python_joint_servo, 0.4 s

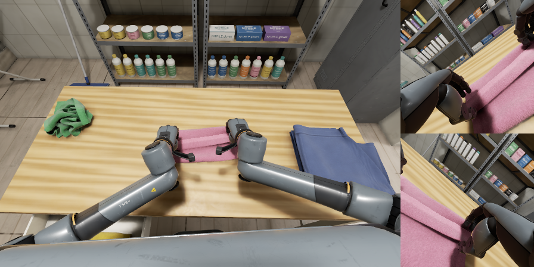R joints 13 49 -60 112 -14 -59 81, 498 -145 849, 18 -1 -98, 98 0 18, 36, tips 16 21 124, 26 73 125, 6 73 125, -15 73 121. L joints 5 33 -55 110 -21 -63 71, 480 77 850, 18 -2 -98, -98 0 -18, 35, tips 16 -21 124, 26 -73 125, 6 -73 125, -15 -73 121. Torso joints 746. Base. Head -3 58. Camera 119 -4 1487, 53 -3 -85, -5 -100 0
right.servo_j([0.219, 0.862, -1.047, 1.957, -0.245, -1.021, 1.420])
right.gripper.move(0.036)
right.move_thumb(0.016, 0.021, 0.124)
right.move_index(0.026, 0.073, 0.125)
right.move_middle(0.006, 0.073, 0.125)
right.move_ring(-0.015, 0.073, 0.121)
left.servo_j([0.096, 0.573, -0.963, 1.917, -0.370, -1.096, 1.243])
left.gripper.move(0.035)
left.move_thumb(0.016, -0.021, 0.124)
left.move_index(0.026, -0.073, 0.125)
left.move_middle(0.006, -0.073, 0.125)
left.move_ring(-0.015, -0.073, 0.121)
torso.move(0.746)
base.move(0.000, 0.000, 0.000)
head.move(-0.054, 1.011)

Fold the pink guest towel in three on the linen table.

right.servo_j([0.303, 0.869, -1.028, 1.974, 0.020, -1.087, 1.301])
right.gripper.move(0.043)
right.move_thumb(0.016, 0.016, 0.124)
right.move_index(0.026, 0.076, 0.125)
right.move_middle(0.006, 0.076, 0.125)
right.move_ring(-0.015, 0.077, 0.121)
left.servo_j([0.175, 0.544, -0.923, 1.923, -0.144, -1.219, 1.128])
left.gripper.move(0.043)
left.move_thumb(0.016, -0.017, 0.124)
left.move_index(0.026, -0.077, 0.125)
left.move_middle(0.006, -0.076, 0.125)
left.move_ring(-0.015, -0.076, 0.121)
head.move(-0.053, 1.009)
